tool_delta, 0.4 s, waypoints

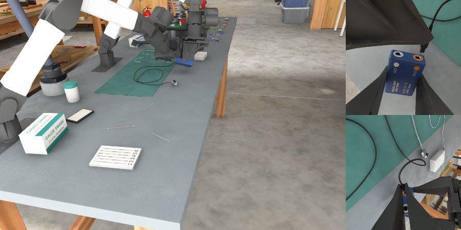R -39 345 1075, 44 67 60, 20 -73 66, 7. L 24 354 1074, -8 87 -49, -17 48 86, 44. Camera 403, -2 49 87, 100 5 0

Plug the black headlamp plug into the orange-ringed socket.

R494500500498500501493 L501500500500500500490
